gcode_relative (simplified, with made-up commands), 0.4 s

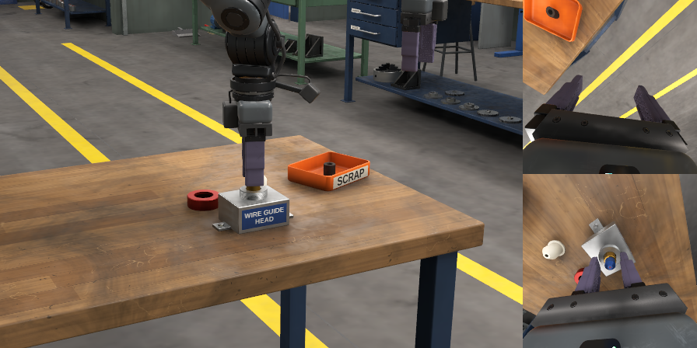R 329 -338 82, 0 0 -100, 55 -83 0, 37. L 453 98 202, 0 0 -100, 0 100 0, 94. Base. Camera 922 -1458 491, -44 85 -31, 89 46 0

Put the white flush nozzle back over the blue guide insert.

T1 G91 G1 X-11.0 Y24.8 Z38.0 A0.0 B0.0 C0.0 S51.3
